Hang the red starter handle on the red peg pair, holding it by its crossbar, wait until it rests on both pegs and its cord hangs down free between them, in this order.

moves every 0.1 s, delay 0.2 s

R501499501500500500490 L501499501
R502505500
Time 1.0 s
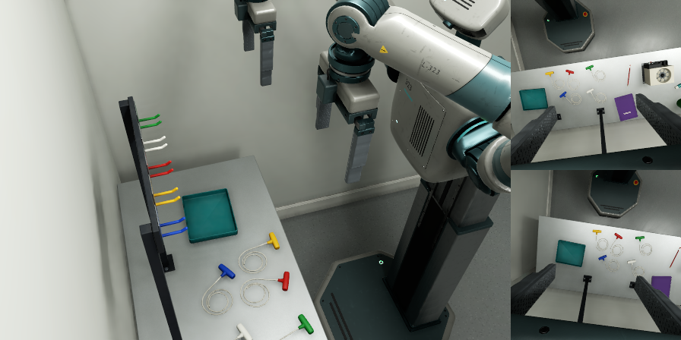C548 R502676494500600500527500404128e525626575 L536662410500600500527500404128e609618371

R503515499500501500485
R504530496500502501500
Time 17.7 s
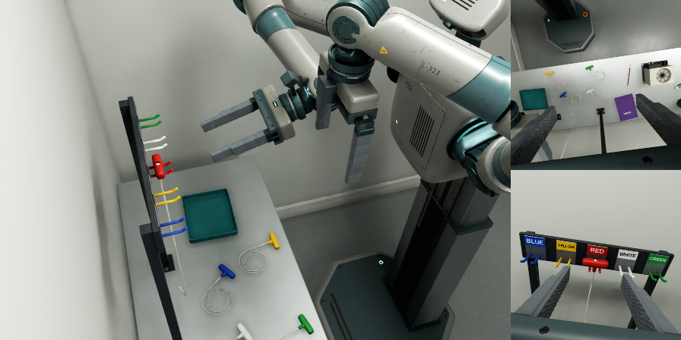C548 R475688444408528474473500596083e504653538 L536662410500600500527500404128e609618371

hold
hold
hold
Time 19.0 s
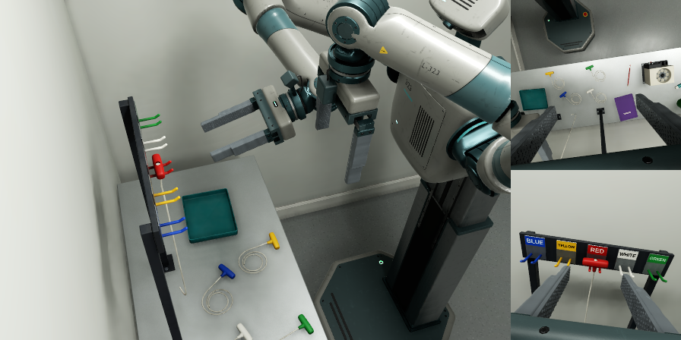C548 R475688444408528474473500596083e504653538 L536662410500600500527500404128e609618371

hold
hold
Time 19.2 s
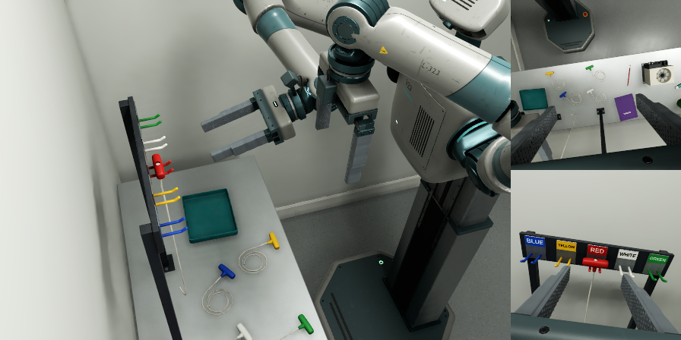C548 R475688444408528474473500596083e504653538 L536662410500600500527500404128e609618371

hold
hold
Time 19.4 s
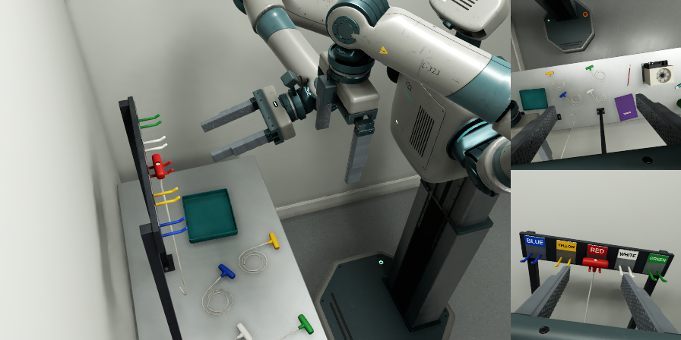C548 R475688444408528474473500596083e504653538 L536662410500600500527500404128e609618371

hold
hold
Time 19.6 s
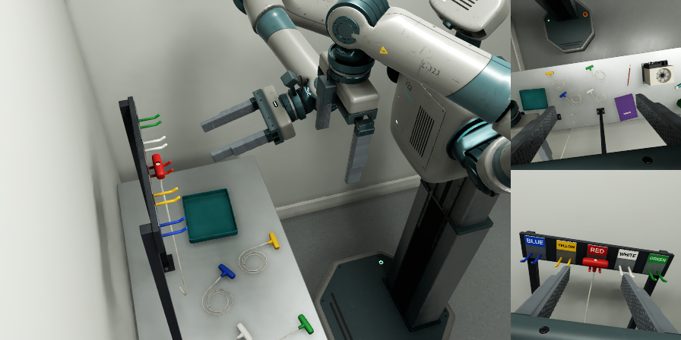C548 R475688444408528474473500596083e504653538 L536662410500600500527500404128e609618371

hold
hold
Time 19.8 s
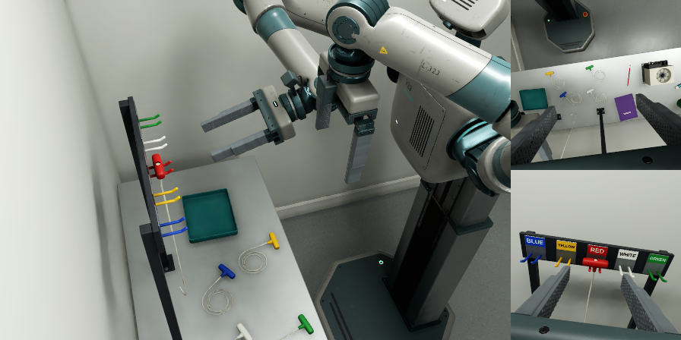C548 R475688444408528474473500596083e504653538 L536662410500600500527500404128e609618371

hold
hold
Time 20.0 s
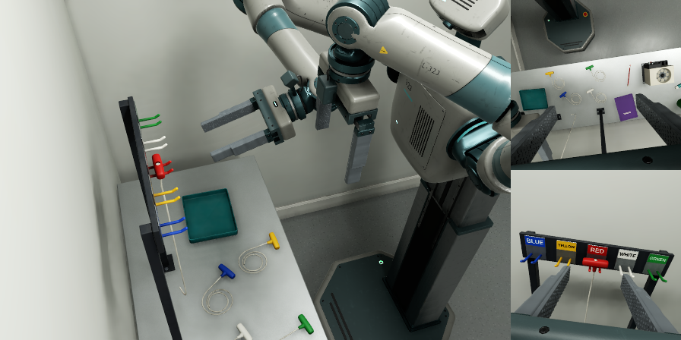C548 R475688444408528474473500596083e504653538 L536662410500600500527500404128e609618371

hold
hold
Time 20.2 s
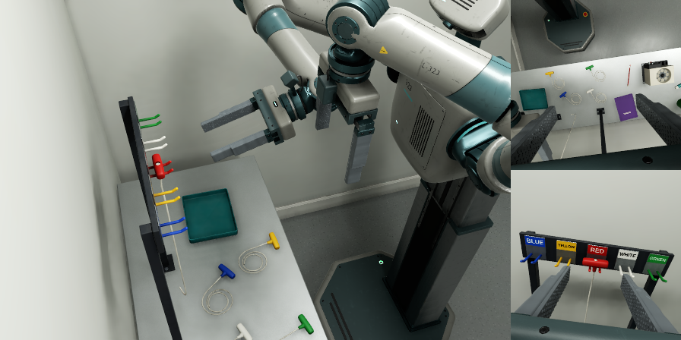C548 R475688444408528474473500596083e504653538 L536662410500600500527500404128e609618371

hold
hold
